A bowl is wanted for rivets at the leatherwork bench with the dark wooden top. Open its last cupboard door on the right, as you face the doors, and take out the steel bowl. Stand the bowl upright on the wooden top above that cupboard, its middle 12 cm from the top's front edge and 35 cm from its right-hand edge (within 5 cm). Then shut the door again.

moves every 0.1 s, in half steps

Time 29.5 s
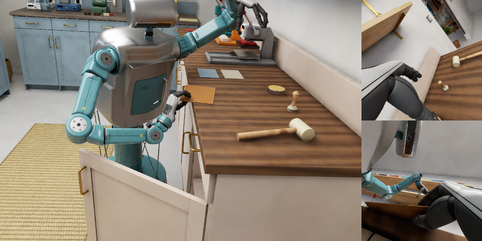C526 R515624550570500572500400499006t515537625i522559625m504557625e416639499 L577551575519597482429526566096t515512623i521394624m504394625e571554655

Rt500505500i500495500m500495500
Rt500502500i500495500m500495500
Rt500500499i500495500m500500499
Ri500495500m500500499
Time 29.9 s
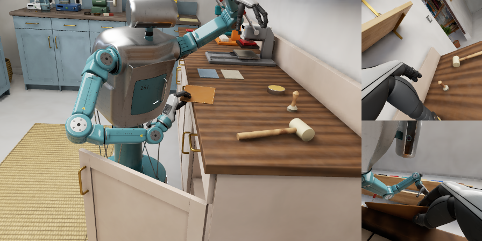C526 R515624550570500572500400499002t515538625i522554626m504555626e416639499 L577551575519597482429526566096t515512623i521394624m504394625e571554655

Rt501513496i499495498m500495498
Rt503525490i498488494m501490496
Rt504535483i498481489m501487494
Ri498480489
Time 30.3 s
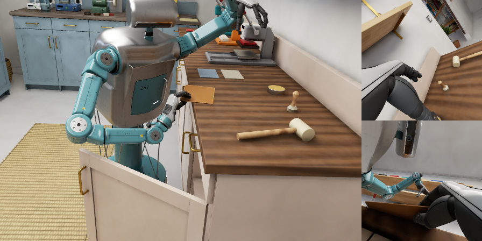C526 R515624550570500572500400499000t515541624i520553625m505554626e416639499 L577551575519597482429526566096t515512623i521394624m504394625e571554655

hold
R500492500m500487493
R500480500t504533483i497481490
R500464500
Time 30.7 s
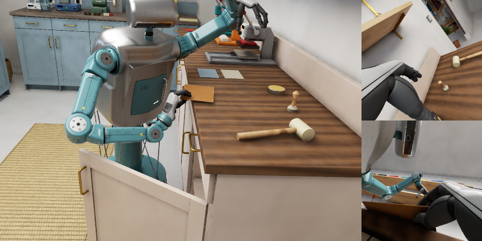C526 R515621550570500572501400499000t515541624i522553625m503554626e415639499 L577551575519597482429526566096t515512623i521394624m504394625e571554655

R500454500
R500450500
R500448500
R500452500
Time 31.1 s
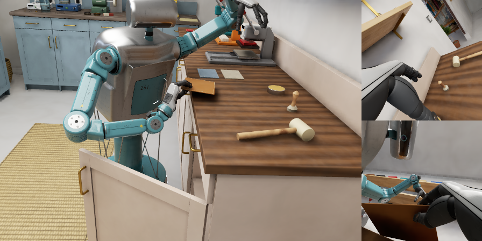C526 R515611550570500572501400500000t515541624i522553625m503554626e415636497 L577551575519597482429526566096t515512623i521394624m504394625e571554655

R500460500
R500476500
R500488500
hold
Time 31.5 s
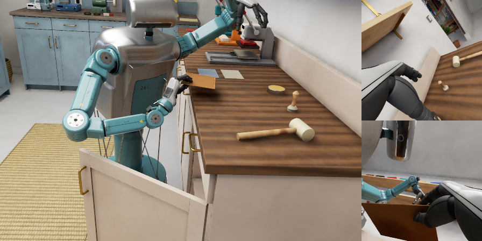C526 R515606550570500572501400500000t515541624i522553625m503554626e416634496 L577551575519597482429526566096t515512623i521394624m504394625e571554655

R500500500
hold
R500500500 L500502500e505508494
R498498501 L502510499e518530471
Re501512492 L502522496e530556450
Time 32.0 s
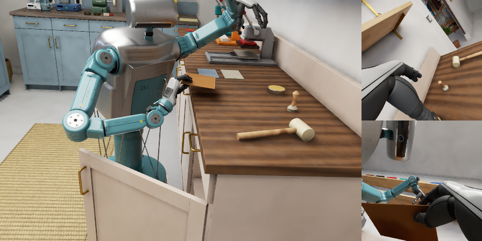C526 R515606550570500572500400500000t515541624i522553625m503554626e416634495 L576551575519597482429526566096t515512623i521394624m504394625e572556652

Re504520489 L504530495e533568440
R502500499e506524488 L502530499e527566440
Re504522489 L500522503e518550454
R500500500t504532484i497480490m502486492 L498514504e508524477
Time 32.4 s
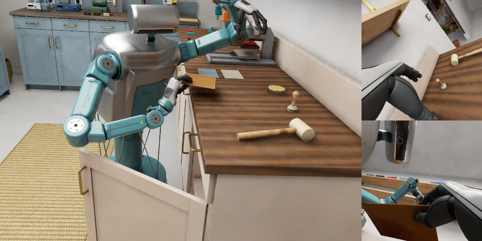C526 R515606550570500572501400500000t515541624i522553625m503554626e417639493 L577557574519597482429526566096t515512623i521394624m504394625e578569641

L497504502
hold
hold
L500502500
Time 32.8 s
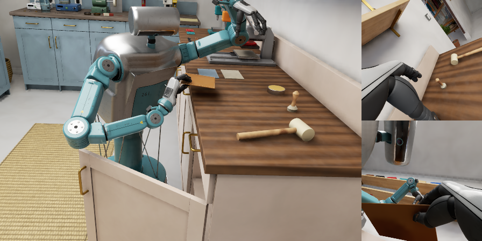C526 R515606550570500572500400500000t516541624i522553625m507554626e417640493 L577558575519597482429526566096t515512623i521394624m504394625e578570641

R500500500
hold
R490494490496498505500
R479488476492496513500
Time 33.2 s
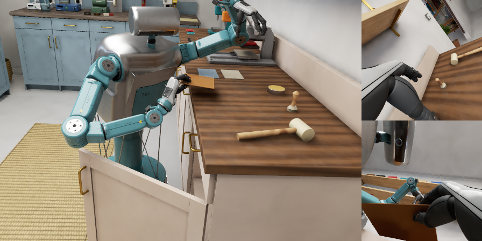C526 R513606548569503572503400501000t516541624i522553625m507554626e416638492 L577558575519597482429526566096t515512623i521394624m504394625e578570641

R461478462490496520500
R447472452488494527500
R429468446490498530500
R416468445493502530500
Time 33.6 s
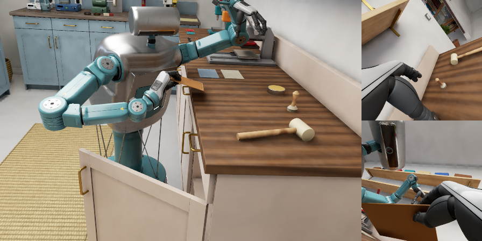C526 R501601538565522572523403509000t516541624i522553625m507554626e400619488 L577558575519597482429526566096t515512623i521394624m504394625e578570641

R410478447494510529500
R412494449496516528500
R424516452496524525500
R441540454497530522500
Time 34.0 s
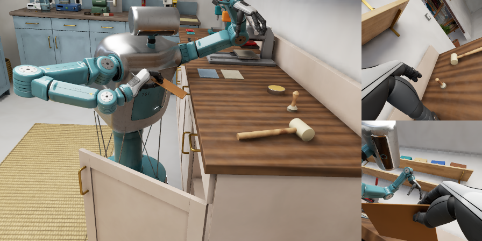C526 R484602528569538562542410507000t516541624i522554625m507554626e376596501 L577558575519597482429526566096t515512623i521394624m504394625e578570641

R461558454496532518500e449444558
R472568453496534515500t504532484i497481490m498485491
R479578456497536512500
R483584458498536511500
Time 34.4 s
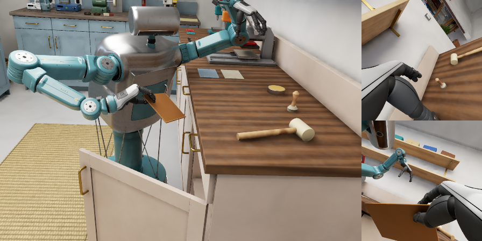C526 R479617517578546543552415497000t516541624i522554625m501552625e368587511 L577558575519597482429526566096t515512623i521394624m504394625e578570641

R491590462500536510500t505532484i497480490m503488493
R499596468503538510500
R513600480507536510500
R528600491507532510500
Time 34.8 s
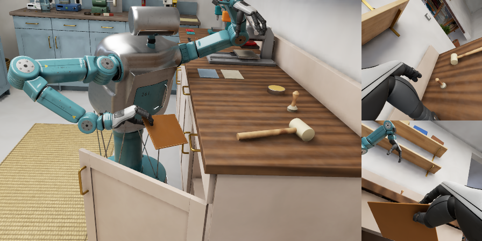C526 R480637511583550523554419479000t516541624i521555625m501552624e369591509 L577558575519597482429526566096t515512623i521394624m504394625e578570641

R544598499508526511500
R555590506510520513500
R557574510510514513500t503531484i498478489m504488493
R553560508506508511500
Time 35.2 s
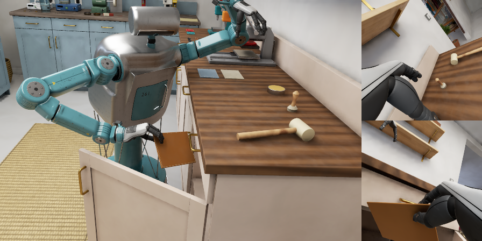C526 R491654512582555517557425467000t516541624i522554625m504553625e379606498 L577558575519597482429526566096t515512623i521394624m504394625e578570641

R536538505503504508500
hold
R502500499
hold
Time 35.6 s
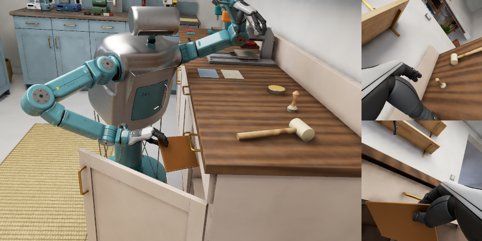C526 R494658512580557516559427465000t517541624i522554625m506553625e384611495 L577558575519597482429526566096t515512623i521394624m504394625e578570641

hold
R500500500
hold
R511516504502502503500
R524536509503504508500
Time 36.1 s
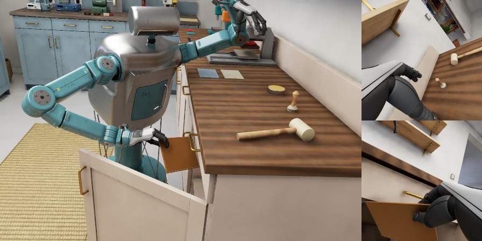C526 R496660513580558516560428464000t517541624i522554625m506553625e385612495 L577558575519597482429526566096t515512623i521394624m504394625e578570641

R543552508504504512500
R560560503505502514500e565550476
R574560499506502515500e578550474
R582560496505504516500
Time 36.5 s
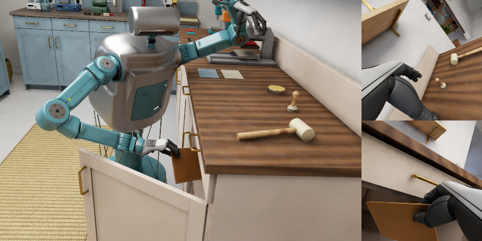C526 R509673513574565517566436460000t517541624i522554625m506553625e397622490 L577558575519597482429526566096t515512623i521394624m504394625e578570641

R584560495502506516500
R584558495499506516500
R584560495495508516500
R582562496489510516500t501531485m499487493
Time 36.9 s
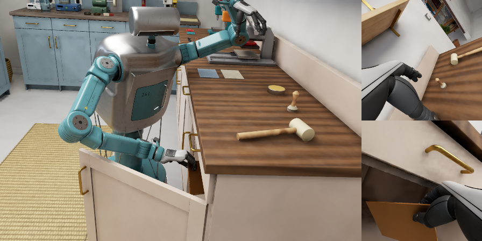C526 R526686512567574512571443458000t517541624i522554625m506553625e416632488 L577558575519597482429526566096t515512623i521394624m504394625e578570641

R582560496484512512500
R585554497480512507500
R592540496477514500500e601538532
R595526494477516492500e598538541
